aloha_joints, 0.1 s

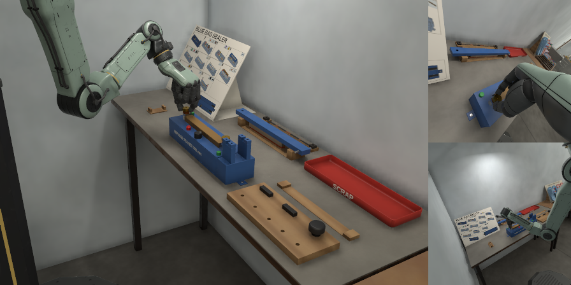R joints -27 6 110 -40 -110 74, 517 81 108, 1 0 -100, 45 -89 0, 6, tips 16 38 148, 24 73 150, 8 54 76, -13 52 67. Torso joints 686. Base. Camera -225 -1154 671, 51 74 -43, 83 -56 2
[-0.463, 0.109, 1.919, -0.695, -1.919, 1.284, 0.05, 0.016, 0.038, 0.148, 0.024, 0.073, 0.150, 0.008, 0.054, 0.076, -0.013, 0.052, 0.067, 0.686, 0.000, 0.000, 0.000]

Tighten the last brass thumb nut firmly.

[-0.458, 0.113, 1.916, -0.689, -1.923, 1.282, 0.00, 0.021, 0.050, 0.145, 0.025, 0.063, 0.146, 0.008, 0.054, 0.076, -0.013, 0.052, 0.067, 0.686, 0.000, 0.000, 0.000]
